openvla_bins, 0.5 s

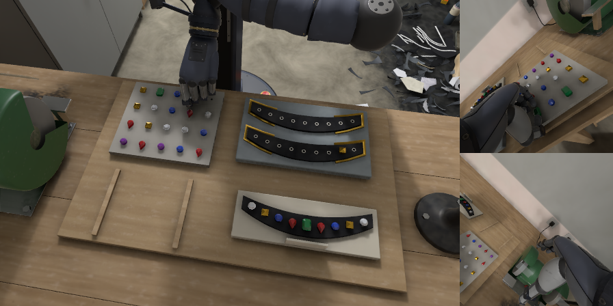R -326 -236 415, 0 50 87, 0 87 -50, 96, tips 15 -12 123, 21 106 124, 4 106 125, -13 107 122, -28 104 102. L -80 -126 718, -1 55 83, 19 -82 54, 10, tips 18 -30 106, 17 -65 108, 7 -44 74, -10 -40 66, -22 -39 59. Camera 585, 0 -50 -87

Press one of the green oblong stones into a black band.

128 128 128 128 128 128 255 128 128 128 128 128 128 128 128 128 128 128 128 128 128 128 128 128 129 128 128 128 0 128 125 128 129 132 128 128 128 128 128 128 128 128 128 128
